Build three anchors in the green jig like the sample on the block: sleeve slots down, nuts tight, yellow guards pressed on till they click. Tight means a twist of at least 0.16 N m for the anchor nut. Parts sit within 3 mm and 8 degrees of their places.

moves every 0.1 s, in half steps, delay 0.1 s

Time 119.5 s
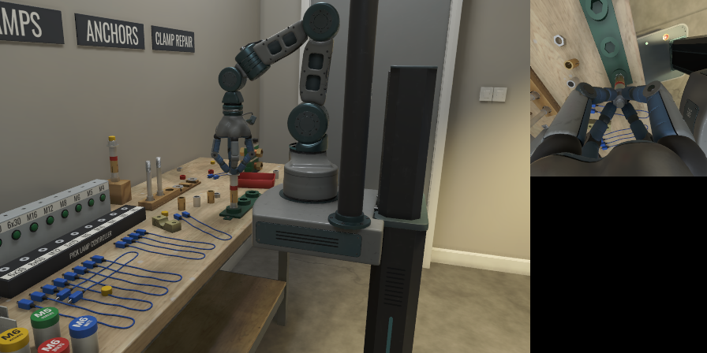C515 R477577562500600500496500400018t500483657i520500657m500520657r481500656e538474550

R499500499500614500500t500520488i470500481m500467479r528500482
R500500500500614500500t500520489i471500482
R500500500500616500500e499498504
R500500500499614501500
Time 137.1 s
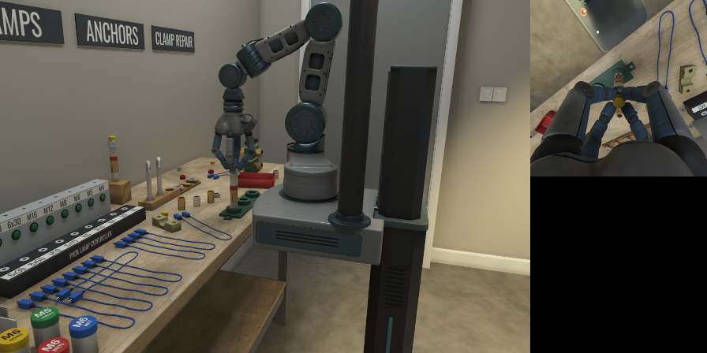C515 R478575562500600500401500514022t500479656i521500657m500521657r480500657e540474550

Rt500494501i506500501m500506501r493500501
hold
hold
R497484500
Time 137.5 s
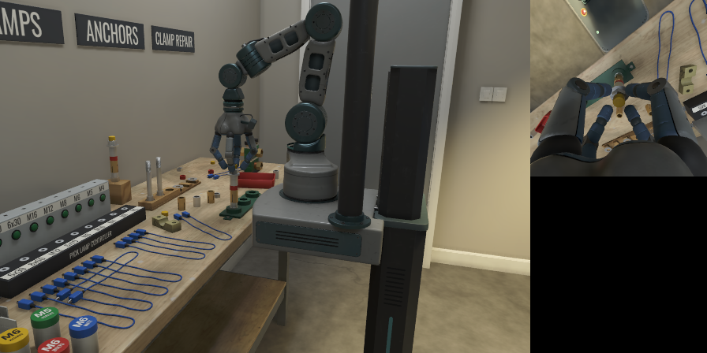C515 R478575562500600500401500514038t500472657i529500657m500529658r472500657e540474550

R492468503
R473456511500492500500
R451454520500484500500
R424468530500478500500
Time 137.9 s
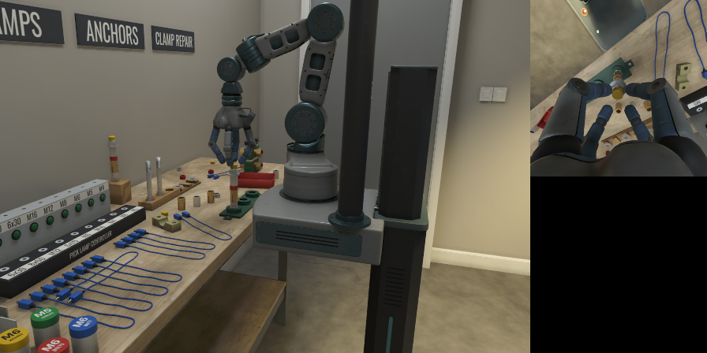C515 R475568564500600500401500510038t500472657i529500658m500529658r472500657e538474549

R406488538500476500500
R395500541500472500500
R392502541501470501500
R393500542501472501500e399516528
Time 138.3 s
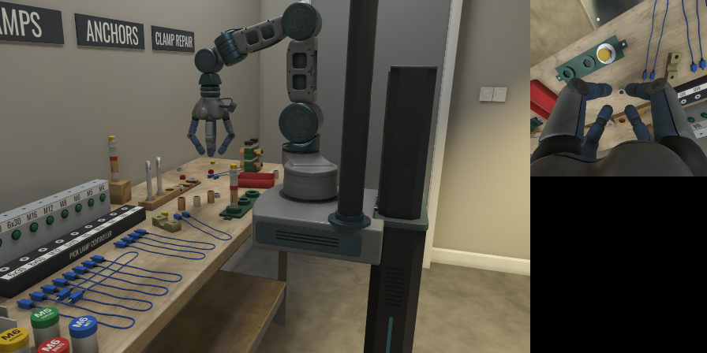C515 R455565572501600499400501491038t500472657i529500658m500529658r472500657e517474554

R393500542501472501500e402524528
R395502544501472501500e402528525
R393502542501470501500e404530522
R396500539501472501500e407534522
